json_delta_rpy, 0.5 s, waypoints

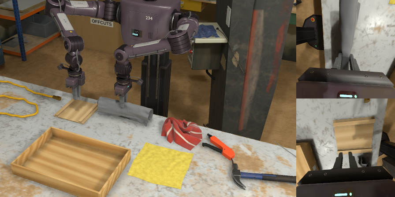R 470 -221 130, 0 0 -100, -100 0 0, 18. L 383 0 93, 0 0 -100, 100 0 0, 23. Base. Camera 1834 669 1114, -80 -29 -53, -37 93 3

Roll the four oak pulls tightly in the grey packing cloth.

{"right": {"position": {"x": -0.1, "y": -0.1, "z": 0.2}}, "left": {"position": {"x": 47.9, "y": -0.8, "z": 0.9}, "rotation": {"roll": 0.0, "pitch": -0.2, "yaw": 0.0}, "grip": 0.19}, "base": {"forward": -0.1, "left": 0.0, "turn_left": 0.0}}
